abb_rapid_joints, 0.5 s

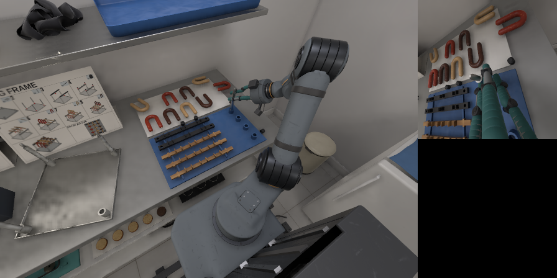R joints 76 -26 28 120 67 60 -156, 528 -308 108, 76 30 -58, 37 -93 0, 24. Torso joints 703. Base. Camera 4 132 668, 51 -30 -81, -50 -87 0
MoveAbsJ [76.3,-26.4,28.3,119.5,67.2,60.0,-155.6], vmax, fine, tool0;
g_MoveTo 24.1;
Set_torso [703.0];
Set_base [0.0,0.0,0.0];

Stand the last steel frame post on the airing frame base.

MoveAbsJ [75.9,-25.9,23.7,117.9,62.1,61.3,-148.2], vmax, fine, tool0;
g_MoveTo 15.2;
Set_base [0.0,0.1,0.0];
